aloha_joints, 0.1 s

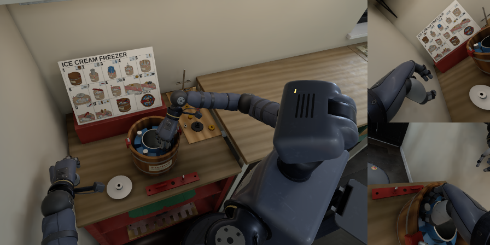R joints 52 29 -57 91 88 -77 -56, 488 -47 164, 2 3 -100, -25 97 2, 33, tips 15 23 125, 24 71 126, 6 70 125, -10 40 65, -22 39 59. L joints 81 75 -86 103 92 -29 -7, 590 314 296, 29 -18 -94, -80 49 -34, 32, tips 14 -24 124, 24 -70 125, 6 -71 125, -10 -40 66, -21 -39 60. Torso joints 723. Base. Camera 105 395 1063, 36 -51 -78, -77 -64 6
[1.411, 1.309, -1.501, 1.794, 1.614, -0.504, -0.124, 0.33, 0.014, -0.024, 0.124, 0.024, -0.070, 0.125, 0.006, -0.071, 0.125, -0.010, -0.040, 0.066, -0.021, -0.039, 0.060, 0.911, 0.508, -0.998, 1.587, 1.532, -1.351, -0.984, 0.34, 0.015, 0.023, 0.125, 0.024, 0.071, 0.126, 0.006, 0.070, 0.125, -0.010, 0.040, 0.065, -0.022, 0.039, 0.059, 0.723, 0.000, 0.000, 0.000]

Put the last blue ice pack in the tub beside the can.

[1.411, 1.309, -1.501, 1.794, 1.614, -0.504, -0.125, 0.33, 0.015, -0.024, 0.124, 0.024, -0.071, 0.125, 0.006, -0.071, 0.125, -0.010, -0.040, 0.066, -0.022, -0.039, 0.059, 0.928, 0.510, -0.989, 1.602, 1.542, -1.368, -0.963, 0.34, 0.015, 0.023, 0.125, 0.024, 0.071, 0.126, 0.006, 0.070, 0.125, -0.010, 0.040, 0.066, -0.021, 0.039, 0.059, 0.723, 0.000, 0.000, 0.000]
